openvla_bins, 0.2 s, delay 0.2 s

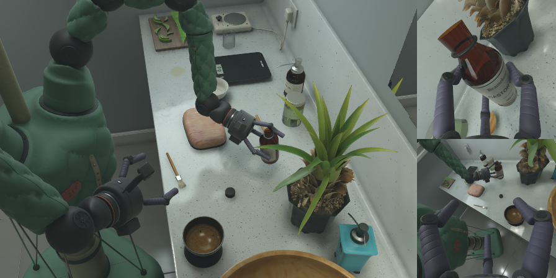R -118 90 936, 45 -24 86, 88 28 -38, 102. L 201 21 1332, 84 53 -15, -55 76 -35, 77. Camera 1110, 0 -68 -73

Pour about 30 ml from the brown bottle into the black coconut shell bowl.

128 128 128 128 128 128 255 117 141 110 144 151 129 168
